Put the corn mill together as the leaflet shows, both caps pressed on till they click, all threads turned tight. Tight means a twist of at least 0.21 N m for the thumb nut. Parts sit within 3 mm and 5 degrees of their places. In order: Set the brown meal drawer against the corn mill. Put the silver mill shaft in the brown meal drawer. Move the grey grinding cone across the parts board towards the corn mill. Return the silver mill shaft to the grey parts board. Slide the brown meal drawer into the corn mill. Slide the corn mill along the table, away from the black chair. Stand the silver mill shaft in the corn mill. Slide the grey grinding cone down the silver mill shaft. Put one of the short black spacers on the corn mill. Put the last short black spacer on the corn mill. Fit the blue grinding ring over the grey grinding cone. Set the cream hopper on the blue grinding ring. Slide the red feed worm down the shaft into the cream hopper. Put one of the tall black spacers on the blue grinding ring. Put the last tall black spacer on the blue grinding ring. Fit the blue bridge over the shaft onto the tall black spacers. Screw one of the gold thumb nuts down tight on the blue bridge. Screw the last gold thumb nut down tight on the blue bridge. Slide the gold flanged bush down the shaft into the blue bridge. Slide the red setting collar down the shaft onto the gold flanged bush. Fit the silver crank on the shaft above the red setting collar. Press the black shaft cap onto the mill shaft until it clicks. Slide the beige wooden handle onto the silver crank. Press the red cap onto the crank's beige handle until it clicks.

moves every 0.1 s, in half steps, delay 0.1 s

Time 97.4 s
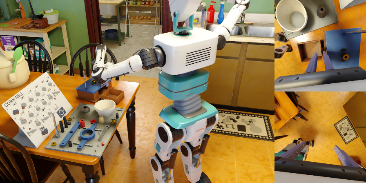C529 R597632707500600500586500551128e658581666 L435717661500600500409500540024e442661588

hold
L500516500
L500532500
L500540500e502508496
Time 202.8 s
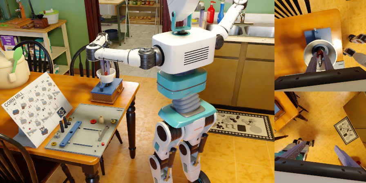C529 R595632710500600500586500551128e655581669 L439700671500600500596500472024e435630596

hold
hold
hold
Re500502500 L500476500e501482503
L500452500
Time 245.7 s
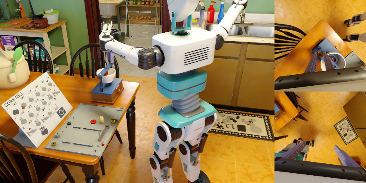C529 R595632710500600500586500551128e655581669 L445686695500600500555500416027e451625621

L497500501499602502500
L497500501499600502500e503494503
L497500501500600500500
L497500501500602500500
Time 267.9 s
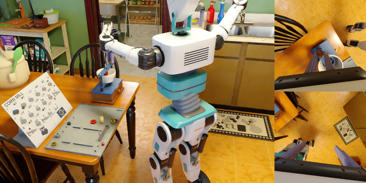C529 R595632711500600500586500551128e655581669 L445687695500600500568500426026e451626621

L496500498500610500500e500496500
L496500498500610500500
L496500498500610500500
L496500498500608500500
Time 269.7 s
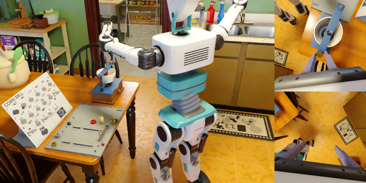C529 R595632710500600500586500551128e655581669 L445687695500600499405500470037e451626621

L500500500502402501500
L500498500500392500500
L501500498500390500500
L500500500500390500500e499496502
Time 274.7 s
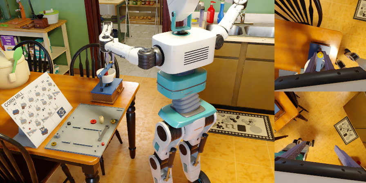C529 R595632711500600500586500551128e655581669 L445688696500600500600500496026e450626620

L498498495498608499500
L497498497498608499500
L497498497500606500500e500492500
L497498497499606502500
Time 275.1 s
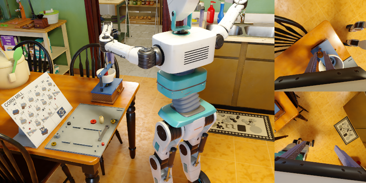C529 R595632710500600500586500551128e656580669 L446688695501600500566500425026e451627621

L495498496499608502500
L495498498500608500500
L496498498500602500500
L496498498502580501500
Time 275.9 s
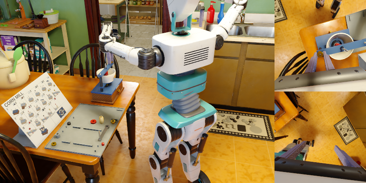C529 R595632710500600500586500551128e655581669 L445688695500600500462500407027e450627620

L501500498500502500515
hold
hold
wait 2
L500500500
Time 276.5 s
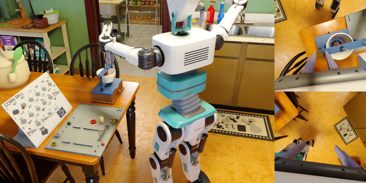C529 R595632710500600500586500551128e655581669 L445687695500600500462500408041e450627620

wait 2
L499476497e500478500
L495452491500498500505e496468494
L484440467500488500500
L474444439500478500500
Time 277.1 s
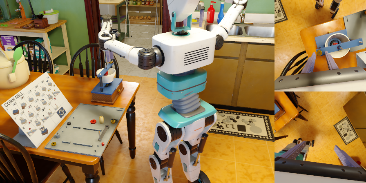C529 R595632710500600500586500551128e655581669 L445681693500600500463500407041e450623619

L463460420500470500500
L460480413498466499500
L460494406498464499500
L460500402498464499500
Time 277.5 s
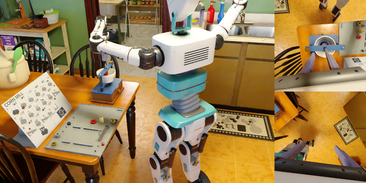C529 R595632710500600500586500551128e655581669 L437673676500600501485501401046e439621604

L459508404499466497500e464508408
L459516408499466497500e472506409
L460528411498466499500
L459538408498466499500
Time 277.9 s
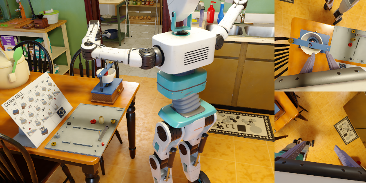C529 R595632710500600500586500551128e655581669 L428676655500600501511501401046e431622583

L460542406498466499500
L459542408498466499500
L461540409498468499500
L459540408498468499500
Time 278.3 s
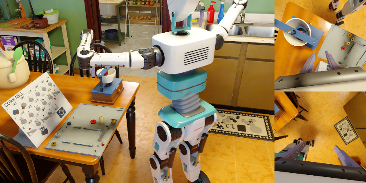C529 R595632710500600500586500551128e655581669 L420685635500600500536500407046e429627563

L459542408500466500500
L459542408500466500500
L459542408498466499500
L461540409498468499500
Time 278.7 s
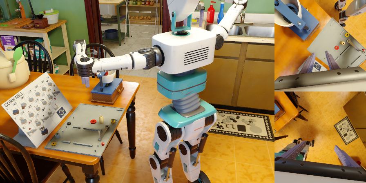C529 R595632710500600500586500551128e655581669 L411694615500600501559500419046e432629545

L461540409500468500500
L459540408500466500500
L459542408500466500500
L459542410499466502500
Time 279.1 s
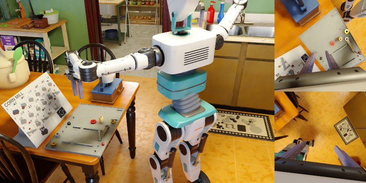C529 R595632710500600500586500551128e655581669 L402703595500600501577500436046e438629531

L459540410499466502500e522500459
L461540409500468500500e521500466
L459540408500468500500e517498470
L459540408499466502500e515498476
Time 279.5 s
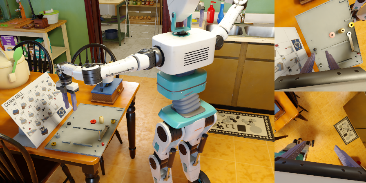C529 R595632710500600500586500551128e655581669 L394712575500600501591500458046e443629522

L460542411499466502500e512500483
L459542408500466500500
L459540408500466500500
L459540408499468502500
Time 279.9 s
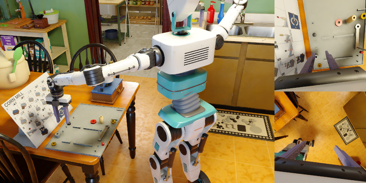C529 R595632710500600500586500551128e655581669 L385721555501600501598500483046e446629518

L461540413499468502500
L465536419497470501500
L471526437497478501500
L480518456500484500500
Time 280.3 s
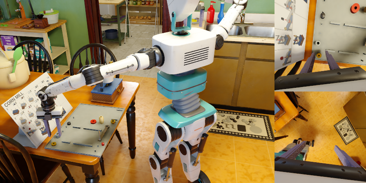C529 R595632710500600500586500551128e655581669 L377729536500600500600500506046e444630521

L490510478
L498504495499498502500
L500500500
hold
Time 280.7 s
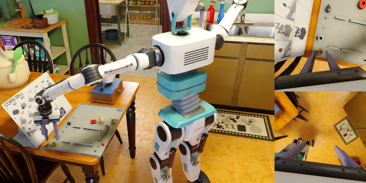C529 R595632710500600500586500551128e655581669 L376731532500600500599500511046e442630523

L500504500
L502522501
L504542502
L502542501
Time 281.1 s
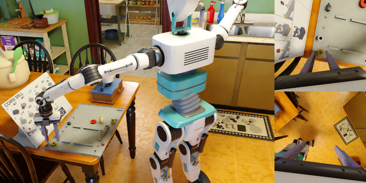C529 R595632710500600500586500551128e655581669 L376734532500600500599500511046e442631524

L500530500
L500516500
hold
hold
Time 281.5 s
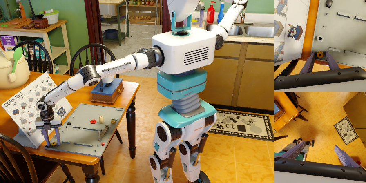C529 R595632710500600500586500551128e655581669 L376740532500600500599500511046e440632528

L500500500500500500460
L500500500500500500460
L500500500500500500460
hold
L500500500500500500460
hold
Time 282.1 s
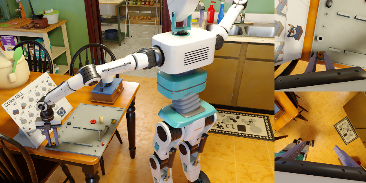C529 R595632710500600500586500551128e655581669 L376740532500600500599500511027e439632528

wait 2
L501476503
L503452508
L512444523500492500500
L523448543501484498500
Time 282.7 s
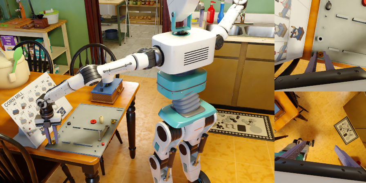C529 R595632710500600500586500551128e655581669 L376735533500600500599500511027e442631524

L533452565501476498500e520492469
L541452581501472498500e519496476
L542452588500470500500e513498484
L543454586500468500500
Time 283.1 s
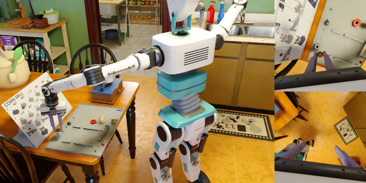C529 R595632710500600500586500551128e655581669 L383724546500600500596500527027e447629517

L545454587501468498500
L545454587502470496500
L544454589501470498500
L544454589501468498500
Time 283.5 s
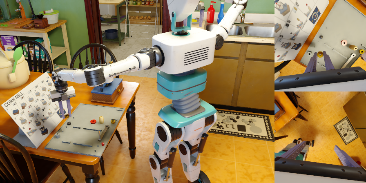C529 R595632710500600500586500551128e655581669 L392714565499600500588501548027e447628517

L544454589501468498500
L545454587501470498500
L543452586501470498500
L543452586501470498500
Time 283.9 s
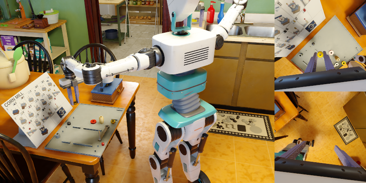C529 R595632710500600500586500551128e655581669 L400705582499600500576501565027e443629522

L544454589501470498500
L544454589500468500500
L542454588500468500500
L543454586501470498500
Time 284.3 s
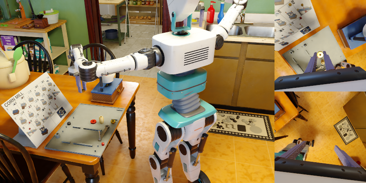C529 R595632710500600500586500551128e655581669 L411693604500600500556501583027e436629534

Re500500500 L545454587501470498500e476490575
L545452587500470500500
L543452586500470500500
L543454586500470500500
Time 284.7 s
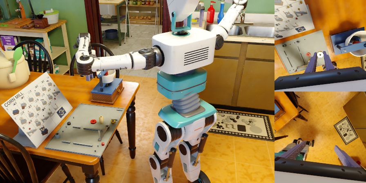C529 R595632710500600500586500551128e655581669 L420683623500600499536501593027e431628550

L539456585502470501500
L538458578502472501500
L531466559503478499500
L521478542503486499500
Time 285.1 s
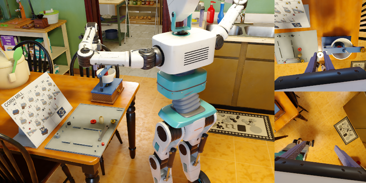C529 R595632710500600500586500551128e655581669 L429673641500600499515501599027e429625569

L511490520500494500500
L504498506500498500500e501492507
L500500500e500494500
Le500498500
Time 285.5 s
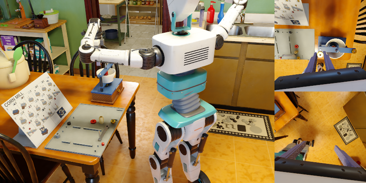C529 R595632710500600500586500551128e655581669 L432670647500600500508500600027e430623575

L498500499
hold
L500502500
L500520500
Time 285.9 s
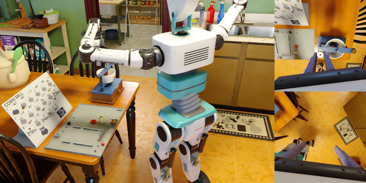C529 R595632710500600500586500551128e655581669 L432670647500600500508500600027e430623575

L500540500
L500552500
L500556500
L500546500
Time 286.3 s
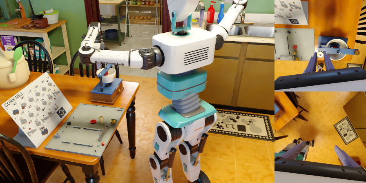C529 R595632710500600500586500551128e655581669 L432676647500600500508500600027e429626574

L500532500
L500522500
L500516500
hold
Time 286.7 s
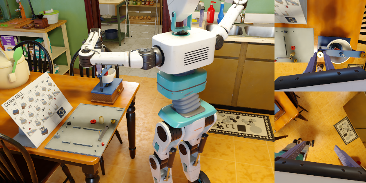C529 R595632710500600500586500551128e655581669 L432685647500600500508500600027e429628573

hold
hold
L501500498500522500500
L499500497500546500500e501494498
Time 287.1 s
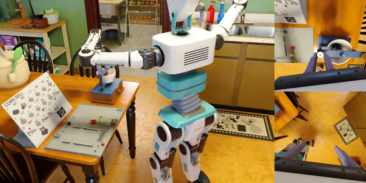C529 R595632710500600500586500551128e655581669 L432686647500600500508500600027e429629573

L499500497500570500500
L499500497500590500500
L499500497500600500500
L499500497500602500500
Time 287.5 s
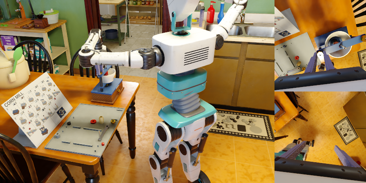C529 R595632711500600500586500551128e655581669 L432686647500600500554500584027e429629572

L499500497500602500500e502494501
L497500497500602500500
L497500497500602500500
L497500497500602500500
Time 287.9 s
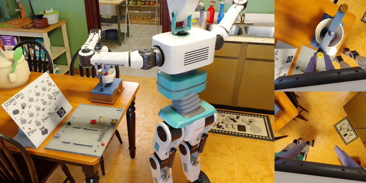C529 R595632710500600500586500551128e655581669 L432686647500600500597500523027e429628572

L496500498500602500500
L496500498499602502500e501496498
L496500498499602502500
L496500498500602500500
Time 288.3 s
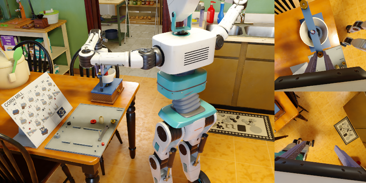C529 R595632710500600500586500551128e655581669 L431686647500600500591500458027e429629572

L496500498500602500500
L496500498499602502500
L496500500499602502500e502498501
L496500500500600500500
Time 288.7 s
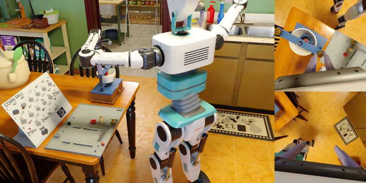C529 R595632710500600500586500551128e655581669 L431686647500600500527500404027e429629573

L497500501502600501500
L497500501502602501500
L497500501502602501500e499496502
L497500501502602501500
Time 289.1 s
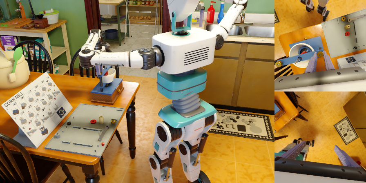C529 R595632710500600500586500551128e655581669 L431686647500600500454500411027e429629573

L497500501502602501500
L497500501500598500510
L497500501500574500500
L497500501502546501500
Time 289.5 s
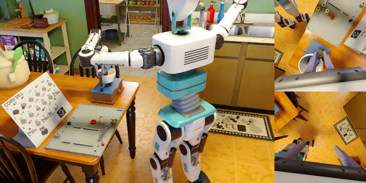C529 R595632710500600500586500551128e656581669 L431687647500600499406500467027e429629573

Re498500499 L497500501502522501500e500494496
L500500500
hold
hold
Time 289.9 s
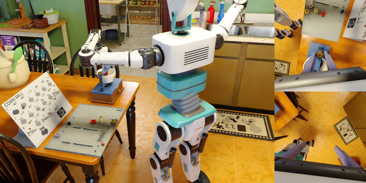C529 R595632710500600500586500551128e655581669 L431687647500600500401500488037e429629573

hold
hold
L500500500500476500500
L500500500500450500500
L500500500500424500500
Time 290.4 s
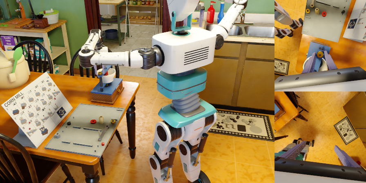C529 R595632710500600500586500551128e655581669 L431687647500600500402500481037e429629573

L500500500500402500500
Re498500499 L500502500500392500500e500496500
L500502500500390500500
L500498500500390500500
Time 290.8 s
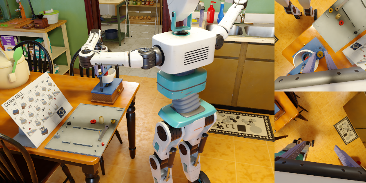C529 R595632710500600500586500551128e655581669 L431687647500600500436500423037e429629573

L500500500500390500500
L500500500500390500500e503498499
L500500500500390500500
L500500500500390500500
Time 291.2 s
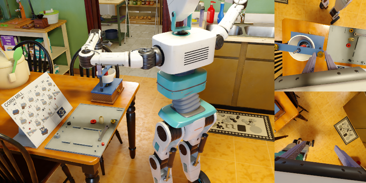C529 R595632710500600500586500551128e655580669 L431687647500600500513500401037e429629573

Re498500499 L500500500500390500500e501498498
L500500500500390500500
L500500500501390498500
L500500500501390498500
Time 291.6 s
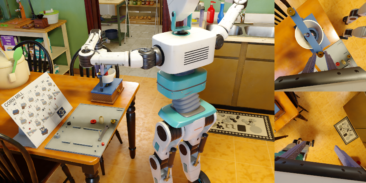C529 R595632710500600500586500551128e655580669 L431687647500600500582500443037e429629573

Re498500499 L500500500500390500500e500494500
Re501508503 L501500498498390499500
L500500500500390500500
L500500500500392500500
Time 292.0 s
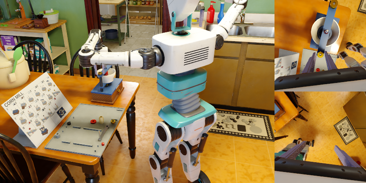C529 R595632710500600500586500551128e655581669 L431687647500600500598500522037e429628573

L500500500500392500500
L500500500501390498500e501496498
L500500500501390498500
L498500499500390500500
